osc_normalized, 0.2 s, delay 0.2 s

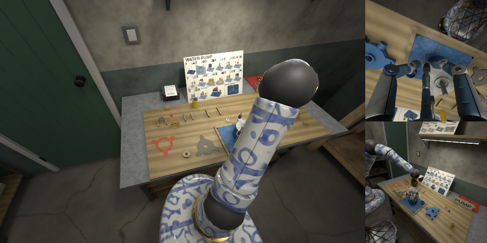R 346 -367 121, -4 -1 -100, 16 99 -2, 28, tips 0 -22 146, 19 11 147, -19 11 146. Base. Camera 14 131 704, 62 -17 -77, -26 -97 0

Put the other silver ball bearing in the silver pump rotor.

[0.001, 0.000, 0.015, 0.000, 0.000, 0.000, 0.60, 0.000, 0.000, 0.000, 0.000, 0.000, 0.000, 0.000, 0.000, 0.000, 0.000, 0.000, 0.000]
